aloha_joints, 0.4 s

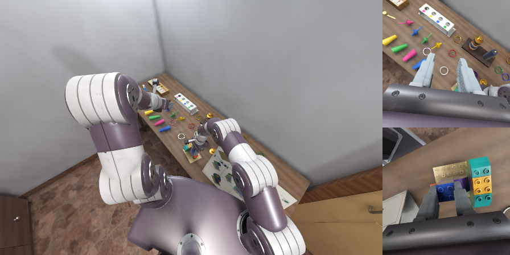R joints -38 62 20 67 26 36 59, 386 138 95, -19 18 -97, 68 73 0, 30. L joints 30 -8 32 114 88 21 70, 459 328 421, 72 0 -70, 0 -100 -1, 43. Torso joints 820. Base. Camera 6 24 908, 56 20 -80, 34 -94 0
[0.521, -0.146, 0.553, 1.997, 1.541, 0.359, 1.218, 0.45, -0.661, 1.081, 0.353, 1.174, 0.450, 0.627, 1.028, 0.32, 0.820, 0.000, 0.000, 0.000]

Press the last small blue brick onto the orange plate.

[0.521, -0.146, 0.544, 2.002, 1.532, 0.359, 1.227, 0.45, -0.661, 1.065, 0.358, 1.189, 0.449, 0.624, 1.027, 0.22, 0.819, 0.000, 0.000, 0.000]
